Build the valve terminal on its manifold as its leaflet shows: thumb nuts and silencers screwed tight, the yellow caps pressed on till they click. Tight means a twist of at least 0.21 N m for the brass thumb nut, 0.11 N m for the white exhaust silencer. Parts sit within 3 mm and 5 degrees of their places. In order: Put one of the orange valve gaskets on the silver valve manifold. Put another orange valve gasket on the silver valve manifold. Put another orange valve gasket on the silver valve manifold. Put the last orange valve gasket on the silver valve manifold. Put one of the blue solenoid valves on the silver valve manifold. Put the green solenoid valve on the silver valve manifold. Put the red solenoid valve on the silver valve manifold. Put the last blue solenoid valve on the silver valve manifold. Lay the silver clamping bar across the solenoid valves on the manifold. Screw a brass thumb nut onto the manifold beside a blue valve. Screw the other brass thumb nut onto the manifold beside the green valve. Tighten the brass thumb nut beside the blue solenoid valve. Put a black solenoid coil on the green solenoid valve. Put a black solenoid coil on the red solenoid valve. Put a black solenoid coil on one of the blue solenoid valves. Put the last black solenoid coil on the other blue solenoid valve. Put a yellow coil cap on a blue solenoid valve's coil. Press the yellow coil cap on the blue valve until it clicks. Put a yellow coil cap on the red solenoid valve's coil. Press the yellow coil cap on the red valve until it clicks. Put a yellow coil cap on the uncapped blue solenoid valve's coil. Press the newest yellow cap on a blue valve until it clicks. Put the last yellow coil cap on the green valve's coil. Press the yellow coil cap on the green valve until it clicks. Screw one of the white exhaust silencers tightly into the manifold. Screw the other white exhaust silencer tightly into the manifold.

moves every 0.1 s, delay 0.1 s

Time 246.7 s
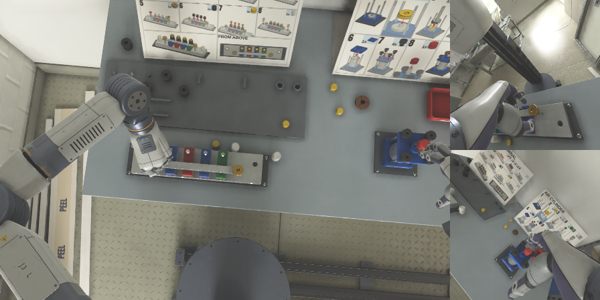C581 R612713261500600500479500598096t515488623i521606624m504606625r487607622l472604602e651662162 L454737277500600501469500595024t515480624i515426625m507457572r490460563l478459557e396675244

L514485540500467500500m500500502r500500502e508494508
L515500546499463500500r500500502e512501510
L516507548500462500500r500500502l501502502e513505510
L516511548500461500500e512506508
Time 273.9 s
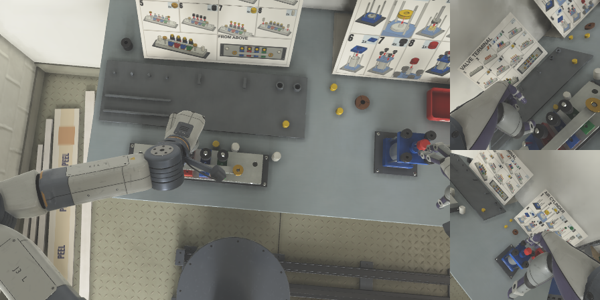C581 R612713261500600500479500598096t515488623i521606624m504606625r487607622l472604602e651662162 L478734292500600501472501404025t515481624i515425626m506456574r490460565l478460558e393669242

L464512552502490500500l500501501
L464513551502491500500l500501501
L464513551502491500500
L463513552502490500500e508502508
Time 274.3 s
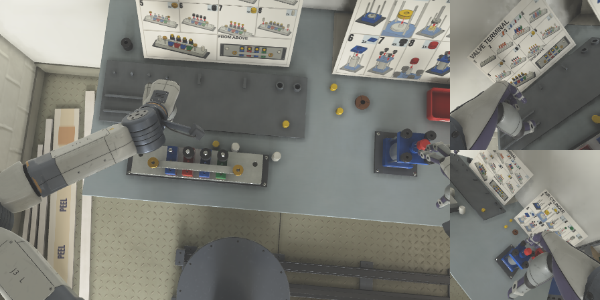C581 R612713261500600500479500598096t515488623i521606624m504606625r487607622l472604602e651662162 L464738311500600502485502401025t515481624i515425626m506456574r490460566l478461559e393670242

L464512552502490500500
L464512553502490500500
L465513552502490500500
L464513552503490500500
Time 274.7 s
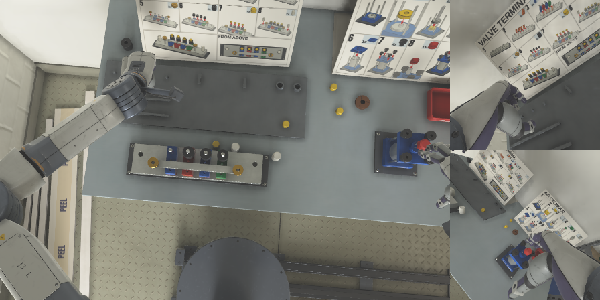C581 R612713261500600500479500598096t515488623i521606624m504606625r487607622l472604602e651662162 L450743331500600504497504400025t515481624i515425626m506456574r490460566l479461560e397671246

L465514551503491500500
L466515549502491500500
L469520545502492500500
L474524538502493501500
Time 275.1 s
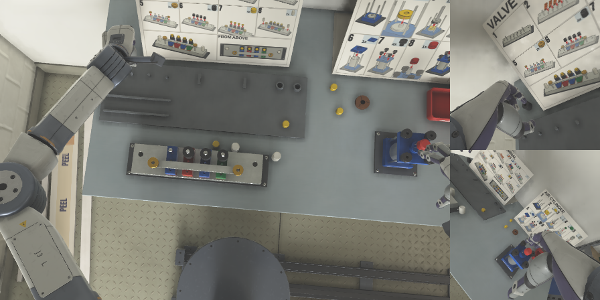C581 R612713261500600500479500598096t515488623i521606624m504606625r487607622l472604602e651662162 L436748351500600506510506401025t515481624i515425626m506456574r490460566l479461560e406676252

L484525525502495501500
L493522513
L498514504
hold
